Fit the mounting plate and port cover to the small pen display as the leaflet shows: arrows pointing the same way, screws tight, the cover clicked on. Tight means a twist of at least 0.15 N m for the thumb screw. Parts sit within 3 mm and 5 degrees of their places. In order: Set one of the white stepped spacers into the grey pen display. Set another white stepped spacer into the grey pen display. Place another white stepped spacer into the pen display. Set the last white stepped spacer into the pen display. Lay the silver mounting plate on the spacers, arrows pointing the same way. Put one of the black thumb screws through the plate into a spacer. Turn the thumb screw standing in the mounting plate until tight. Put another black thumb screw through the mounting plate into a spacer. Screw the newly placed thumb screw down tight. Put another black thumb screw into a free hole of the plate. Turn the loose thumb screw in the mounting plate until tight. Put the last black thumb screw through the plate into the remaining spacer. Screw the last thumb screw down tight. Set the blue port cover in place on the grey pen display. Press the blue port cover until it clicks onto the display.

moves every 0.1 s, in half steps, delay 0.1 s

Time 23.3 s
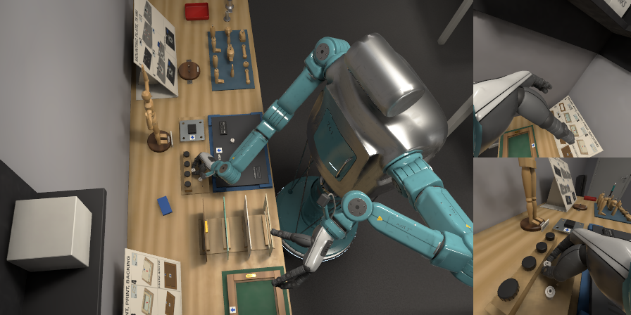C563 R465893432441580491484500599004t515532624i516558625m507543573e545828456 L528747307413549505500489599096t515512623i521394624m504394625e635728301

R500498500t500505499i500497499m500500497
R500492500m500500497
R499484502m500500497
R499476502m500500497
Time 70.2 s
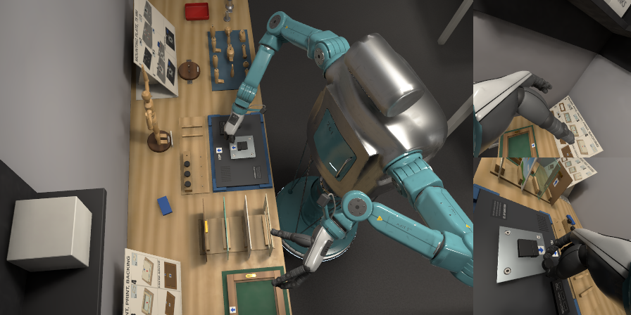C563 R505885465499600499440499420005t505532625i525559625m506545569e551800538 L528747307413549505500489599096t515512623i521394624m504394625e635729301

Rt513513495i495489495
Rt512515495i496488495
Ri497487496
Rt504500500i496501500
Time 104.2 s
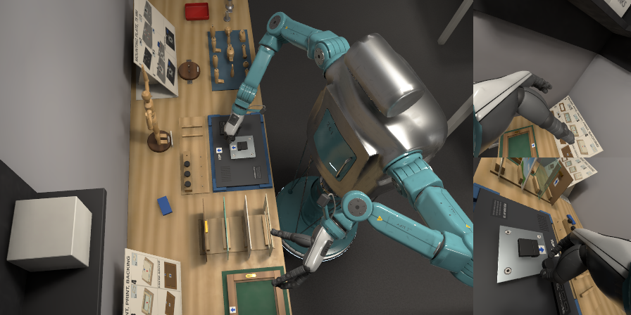C563 R505886465499600499440499420015t510526625i521567625m506545569e551800537 L528747307413549505500489599096t515512623i521394624m504394625e635729301

Rt493509499i507492499
Rt503511499i499489498
Rt510513498i493487497
Rt511513498i493487496
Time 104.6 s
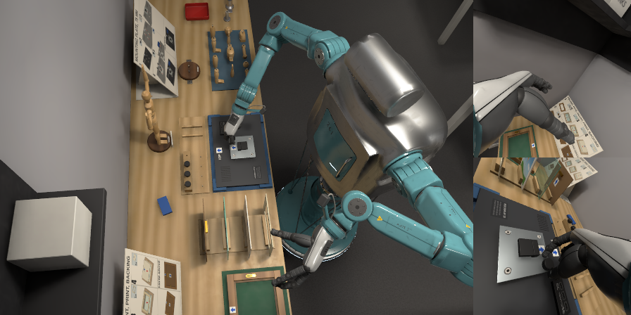C563 R505886465499600500440499420001t501535624i530557624m506545569e551800537 L528747307413549505500489599096t515512623i521394624m504394625e635729301

Rt512508499i494491497
hold
Rt513509498i494492496
Rt513511497i494491496
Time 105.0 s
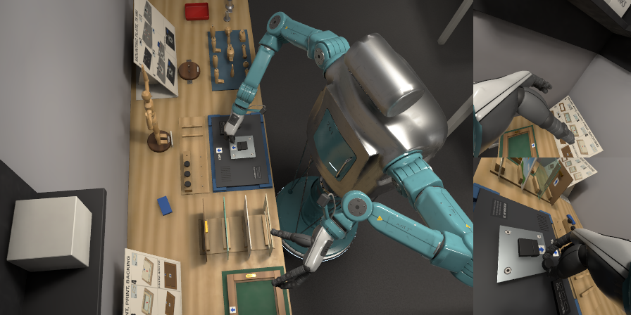C563 R505886465499600499440499420003t503533625i527557625m506545569e551800537 L528747307413549505500489599096t515512623i521394624m504394625e635729301

Rt514512496i494491495
Rt513513495i494490495
Rt512514495i494488495
Rt511515495
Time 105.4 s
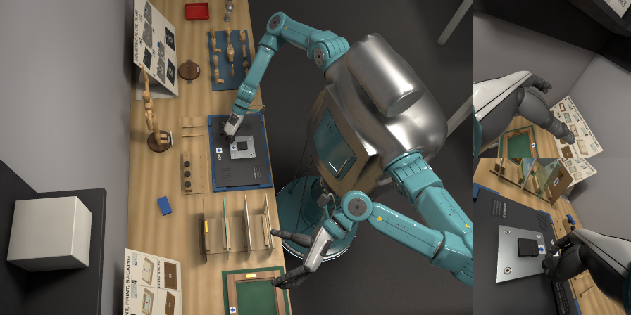C563 R505886465499600499440499420009t510530624i520562625m506545569e551800537 L527747307413549505500489599096t515512623i521394624m504394625e635729301

Ri499487496
Rt503498499i499503500
Rt501496499i499505500
Rt499496500i501505500
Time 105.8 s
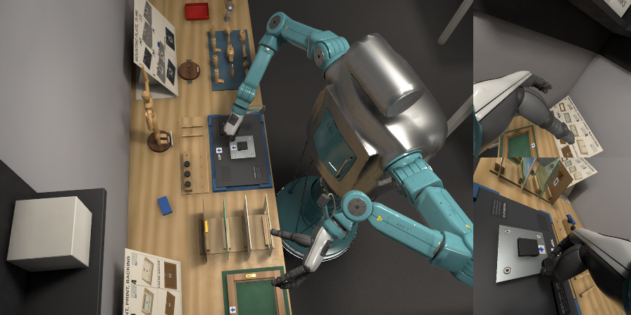C563 R504886465499600499440499420012t516528624i515565625m506545569e551800537 L527747307413549505500489599096t515512623i521394624m504394625e635729301

Rt493498500i506502500
Rt486502500i512498500
Rt484507500i514493500
Rt489509500i510492500
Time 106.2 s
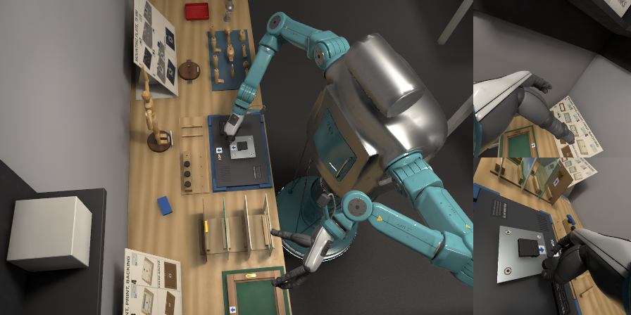C563 R505886465499600499440499420014t506526624i524567625m506545569e551800537 L528747307413549505500489599096t515512623i521394624m504394625e635729301

Rt499510500i502491499
Rt508513499i495488497
Rt511514498i492486496
Rt512509499i494491497
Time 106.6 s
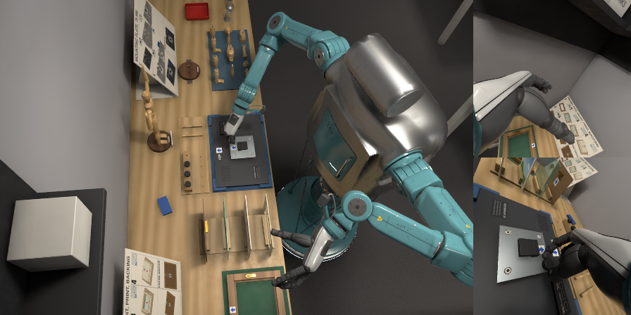C563 R505886465499600499440499420001t501535624i529557625m506545569e551800537 L528747307413549505500489599096t515512623i521394624m504394625e635729301

hold
Rt513509498i495491496
Rt513510497i494491496
Rt514511496i494491495
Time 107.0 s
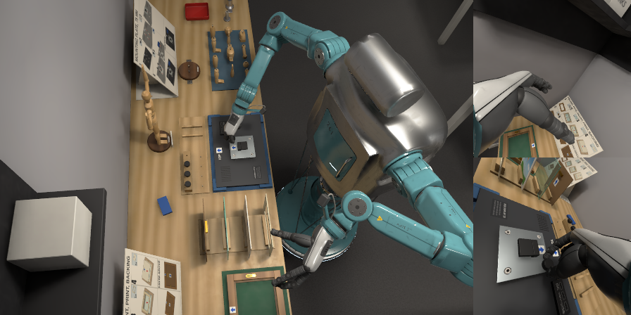C563 R505886465499600499440499420004t504533625i526559625m506545569e551800537 L528747307413549505500489599096t515512623i521394624m504394625e635729301

Ri494490495
Rt512514495i494488495
Rt511515495
Ri498487496
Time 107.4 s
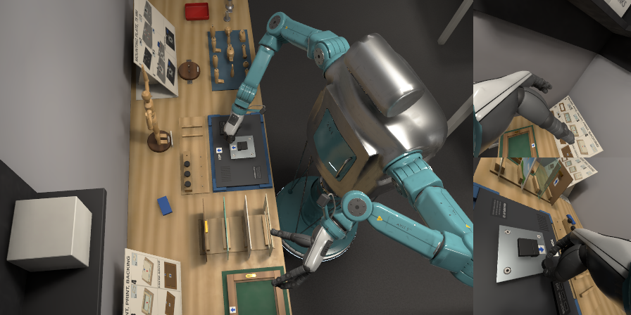C563 R505886465499600499440499420009t512529625i518563625m506545569e551800537 L527747307413549505500489599096t515512623i521394624m504394625e635729301

Rt503500499i498502500
Rt502496499i499505500
Rt501496500
Rt496497500i504503500
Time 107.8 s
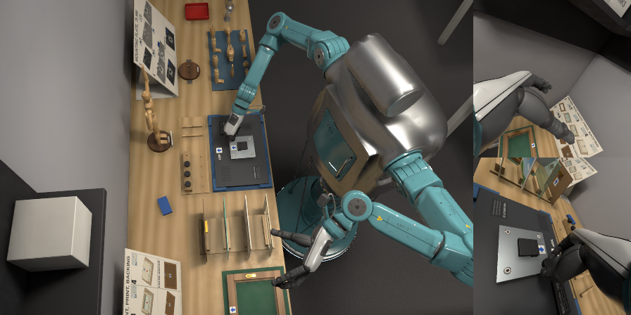C563 R505886465499600499440499420014t516527624i515566625m506545569e551800537 L528747307413549505500489599096t515512623i521394624m504394625e635729301

Rt489501500i511499500
Rt484505500i514495500
Rt486508500i513493500
Rt494509500i505492499
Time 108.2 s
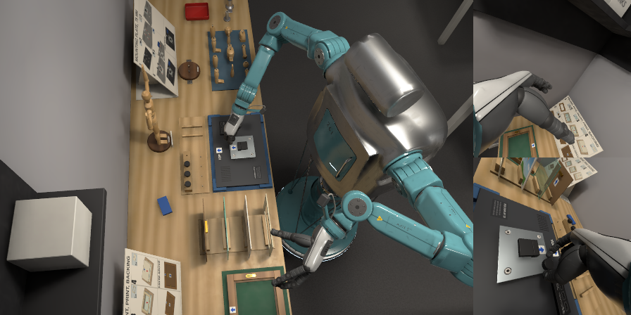C563 R505886465499600499440499420012t503528624i527565625m506545569e551800537 L528747307413549505500489599096t515512623i521394624m504394625e635729301

Rt504512499i497489498
Rt511514498i493486496
Rt513509499i494490497
hold
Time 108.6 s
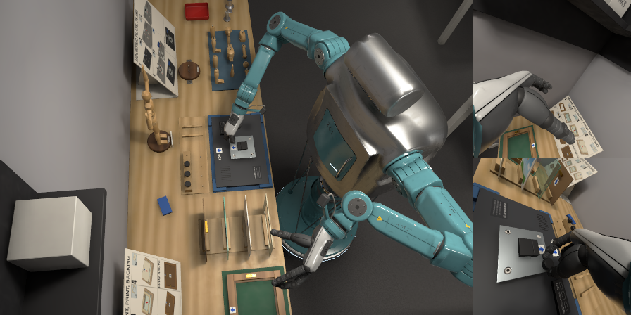C563 R505886465499600499440499420001t502535624i529557625m506545569e551800537 L528747307413549505500489599096t515512623i521394624m504394625e635729301

Rt512508498i494491496
Rt512510498i493491496
Rt513511497
Rt513512496i494490495
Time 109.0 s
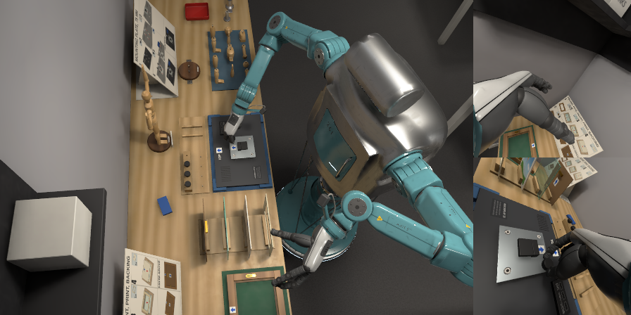C563 R505886465499600499440499420005t505532625i525560625m506545569e551800537 L528747307413549505500489599096t515512623i521394624m504394625e635729301

Rt513513495i495489495
Rt512514495i495488495
hold
Rt505500500i497501500
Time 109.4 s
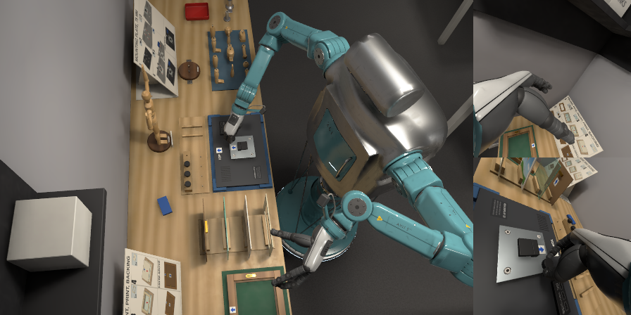C563 R504886465499600499440499420010t513529624i517563625m506545569e551800537 L527747307413549505500489599096t515512623i521394624m504394625e635729301

Rt502498499i498503500
Rt502496499i499505500
Rt499497500i502504500
Rt492499500i508501500
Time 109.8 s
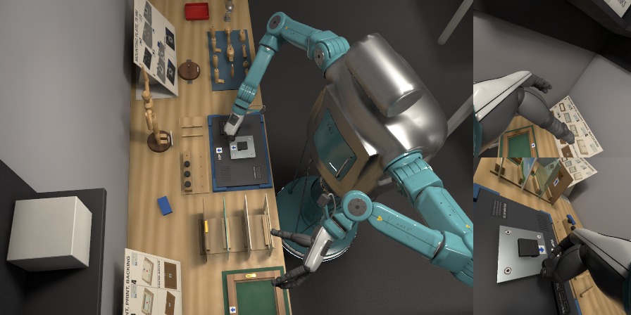C563 R505886465499600499440499420015t516526624i515567625m506545569e551800537 L528747307413549505500489599096t515512623i521394624m504394625e635729301

Rt486504500i513497500
Rt485508500i514493500
Rt491509500i508492500
Rt500510500i500490499
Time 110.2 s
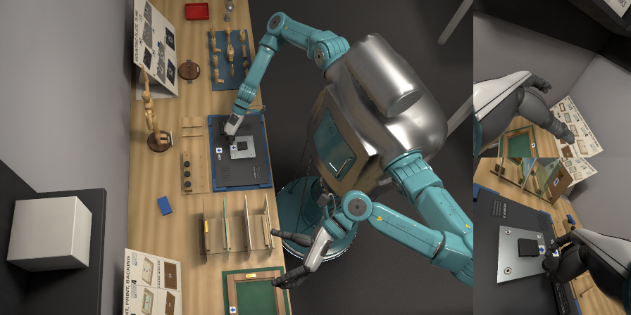C563 R505886465499600499440499420009t501530624i530564625m506545569e551800537 L528747307413549505500489599096t515512623i521394624m504394625e635729301

Rt508513499i493487497
Rt511513498i492486496
Rt512509499i495491497
Ri495491496
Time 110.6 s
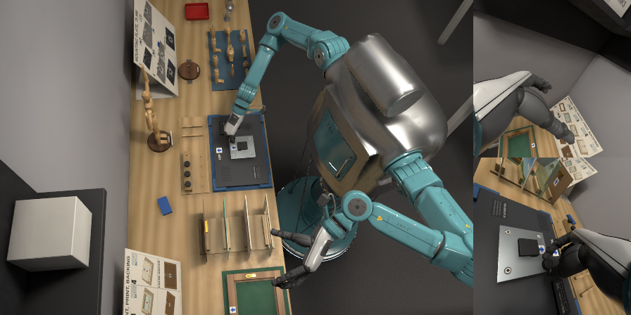C563 R505886465499600499440499420001t502535624i528557625m506545569e551800537 L528747307413549505500489599096t515512623i521394624m504394625e635729301

Rt513509498i495491496
Rt513510497i494491495
Rt514511496i494490495
Ri493490495
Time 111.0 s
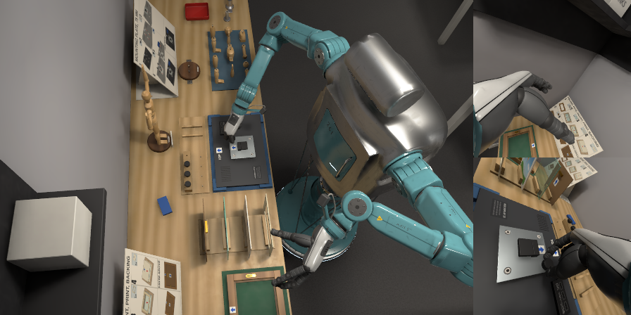C563 R505886465499600499440499420005t506532625i525560625m506545569e551800537 L528747307413549505500489599096t515512623i521394624m504394625e635729301

Rt512513495
Rt511515495i496487495
hold
Rt504499500i497502500
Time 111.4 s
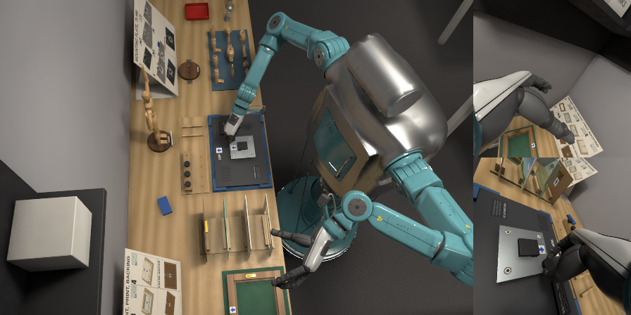C563 R505886465499600499440499420010t513529624i517563625m506545569e551800537 L528747307413549505500489599096t515512623i521394624m504394625e635729301

Rt503496499i499505500
Rt501496500
Rt495498500i505503500
Rt488502500i511499500
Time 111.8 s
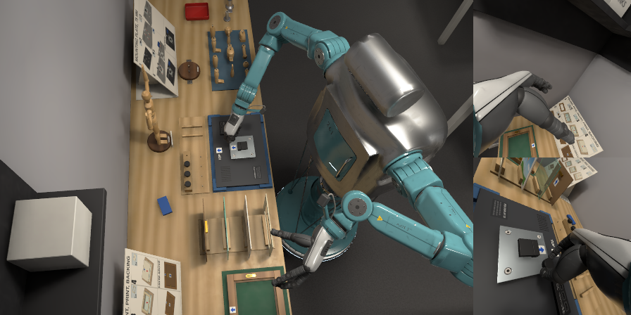C563 R505886465499600499440499420016t516526624i515567625m506545569e551800537 L528747307413549505500489599096t515512623i521394624m504394625e635729301

Rt484506500i514494500
Rt488508500i512492500
Rt496509499i504491499
Rt506512499i496488498
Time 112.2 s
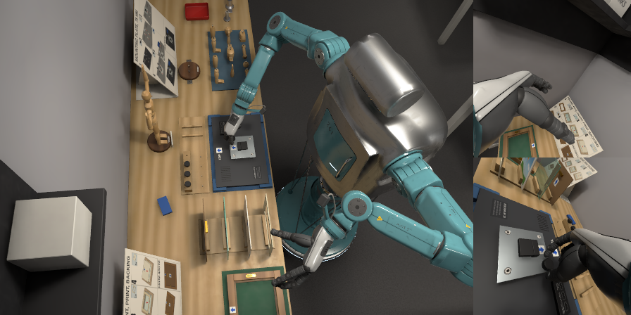C563 R505886465499600499440499420007t500531624i531562625m506545569e551800537 L528747307413549505500489599096t515512623i521394624m504394625e635729301

Rt511514498i492486496
Rt512509499i494491497
Rt512509499
Rt513509498i495492496
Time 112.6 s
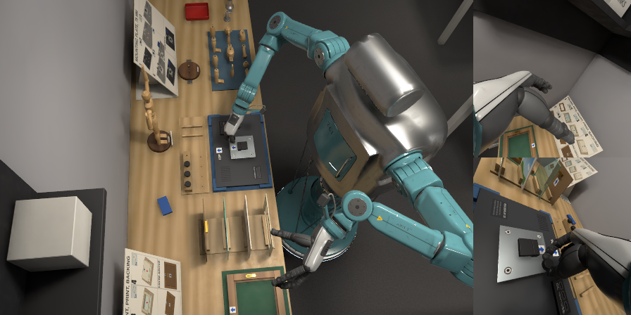C563 R505886465499600499440499420002t502534624i528557625m506545569e551800537 L528747307413549505500489599096t515512623i521394624m504394625e635729301

Ri494491496
Rt513511496i493491495
Rt513512496i493490495
Rt513513495i494489495
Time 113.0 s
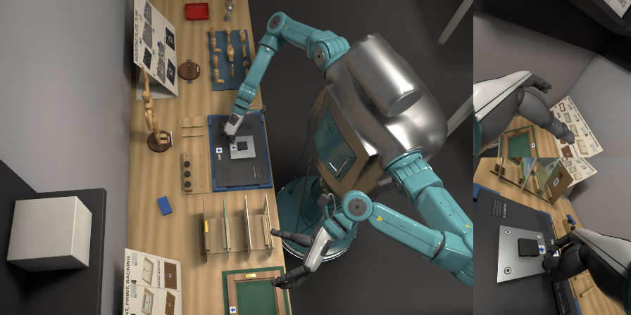C563 R505886465499600499440499420007t506531624i523561625m506545569e551800537 L528747307413549505500489599096t515512623i521394624m504394625e635729301

R500500500t512514496i496488496
Rt511515495
Rt506500500i498501500
Rt504497500i498504500
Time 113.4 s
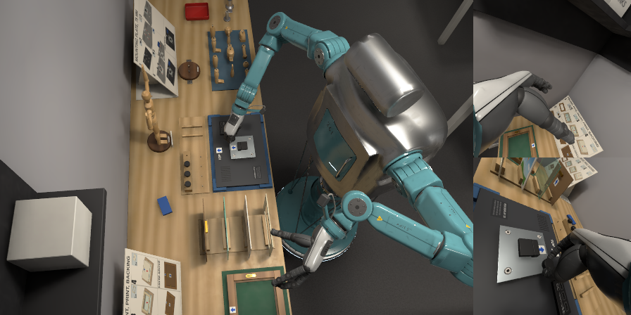C563 R505886465499600499440499420010t513529624i516563625m506545569e551800537 L528747307413549505500489599096t515512623i521394624m504394625e635729301

Rt503496500i498505500
Rt498497500i502504500
Rt491500500i509500500
Rt485504500i514496500
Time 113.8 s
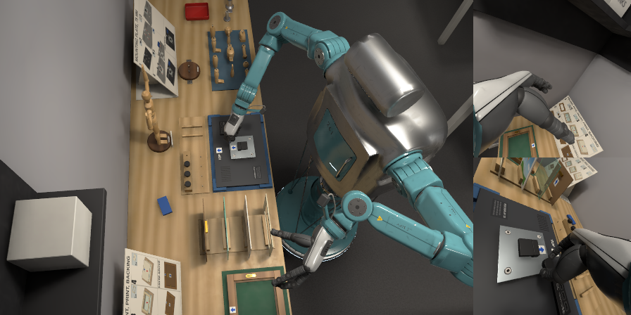C563 R505886465499600499440499420016t514525624i516568625m506545569e551800537 L528747307413549505500489599096t515512623i521394624m504394625e635729301

Rt486508500i514493500
Rt493509499i507492499
Rt503511499i499489498
Rt509513498i493486496
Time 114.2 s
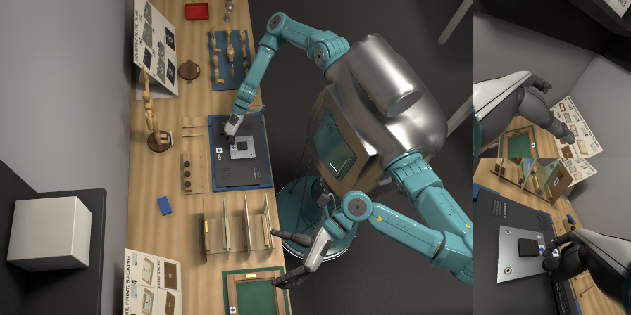C563 R505886465499600499440499420005t500533624i531560625m506545569e551800537 L528747307413549505500489599096t515512623i521394624m504394625e635729301

Rt511513498i493487496
Rt512509499i494491497
Ri494492497
Rt513509498i494492496
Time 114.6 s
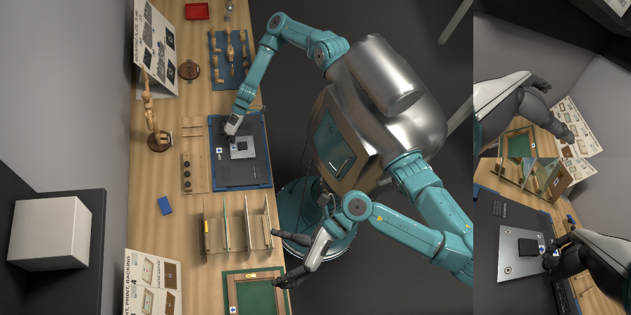C563 R505886465499600499440499420001t502534624i528557625m506545569e551800537 L528747307413549505500489599096t515512623i521394624m504394625e635729301

Rt514510497i494492496
Rt515511496i494491495
Rt515512496i494490496
Rt515513496i495489496
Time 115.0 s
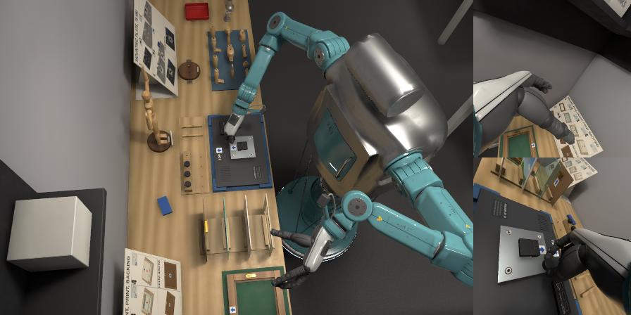C563 R505886465499600499440499420006t505531624i522561625m506545569e551800537 L528747307413549505500489599096t515512623i521394624m504394625e635729301

Ri496488496
R499500502
R499500502500502500500t508510497i499492497
Rt507501499i499501499
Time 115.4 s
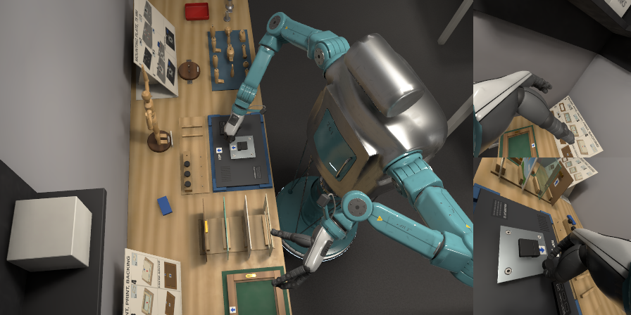C563 R505886465499600499440499420009t510529624i516562625m506545569e551800537 L528747307413549505500489599096t515512623i521394624m504394625e635729301

Rt507496500i499506500
hold
Rt502497500
Ri500501500
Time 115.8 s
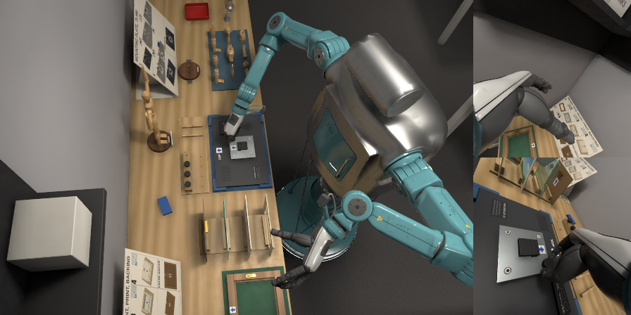C563 R505886465499600499439499421015t516526624i515568625m506545569e551800537 L528747307413549505500489599096t515512623i521394624m504394625e635729301

Rt499499500i501501500
Rt500501500i499500500
Rt499500500i499500500m500499503
Rm500499504
Rm500499504
Rt499504500i500496500
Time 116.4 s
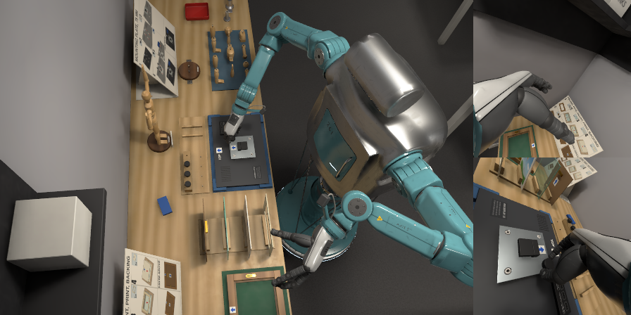C563 R505886465499600499439499421016t516525624i515569625m506544572e551800537 L528747307413549505500489599096t515512623i521394624m504394625e635729301

hold
Ri501496500
Rt500498500i500495500
Rt501504499i501496499
Rt501514496i502487496m500500498
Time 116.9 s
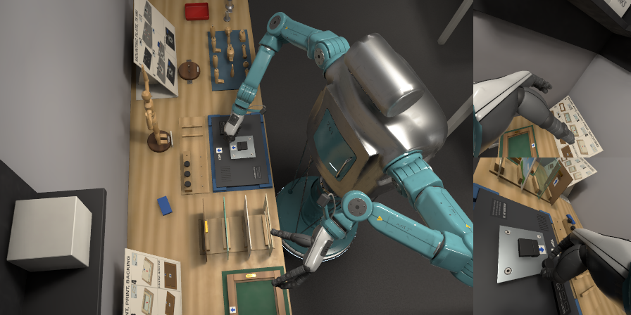C563 R505886465499600499439499421011t515528624i515564625m506543574e551800537 L528747307413549505500489599096t515512623i521394624m504394625e635729301

Rt502518495i503483494m500500497
Rm500500497
R501500498500516500500t501517495m500500497
R501500498500548500500i502483494m500500497
R501500498500572500500m500500497
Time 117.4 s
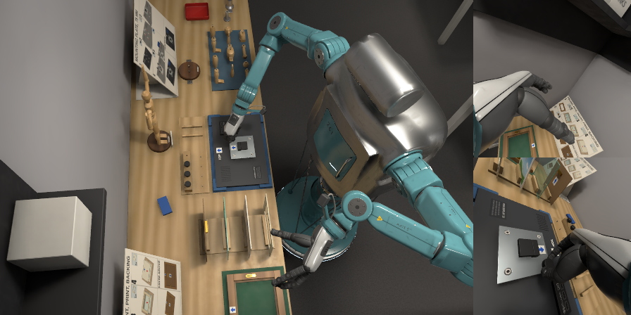C563 R505886465499600499433499426009t514529624i516563625m507544570e555804537 L527747307413549505500489599096t515512623i521394624m504394625e635729301

R500500500500580500500t505520494i503481493m500500497
R500500503500578500500t508523492i504478491m500500497
R499500504502572501500t510526491i504475490m500500497
R500500503502564501500t511528489i504473488m500500497
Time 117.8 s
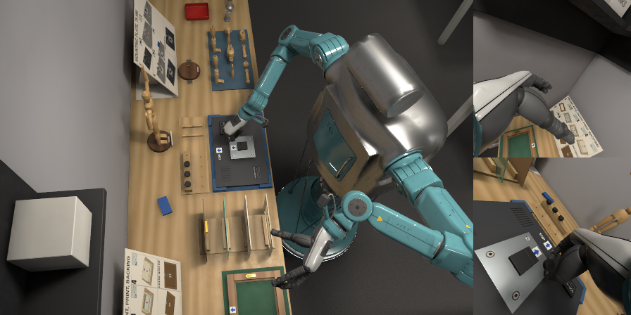C563 R505886464500600499404499471008t509530623i517562625m507544566e568819530 L528747307413549505500489599096t515512623i521394624m504394625e635729301

R502500501502556501500t512529489i501472487e528548453
R503500497500548500500m500501498
R500500500501540498500t516528489
R500500503501528498500t517529488i502473487
